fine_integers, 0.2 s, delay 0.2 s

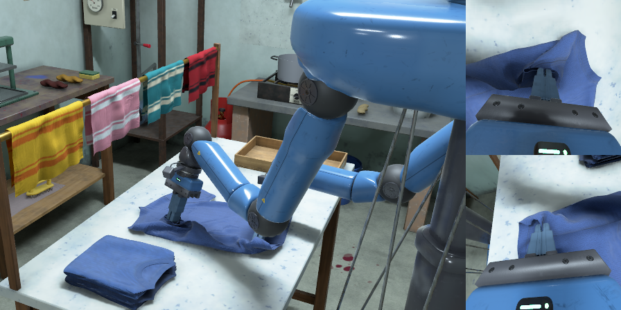R 322 256 27, -65 47 -60, 58 81 0, 3. L 452 463 38, -16 30 -94, 83 55 4, 3. Base. Camera -790 598 759, 90 -21 -39, -21 -98 5
32231,25565,2691,-6839,-21322,-3438,326,45216,46277,3785,-13364,-25047,-2849,294,0,0,0

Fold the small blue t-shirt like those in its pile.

32219,25558,2801,-6853,-21316,-3423,31,44772,46519,5026,-13311,-25641,-3235,32,-1,4,-2
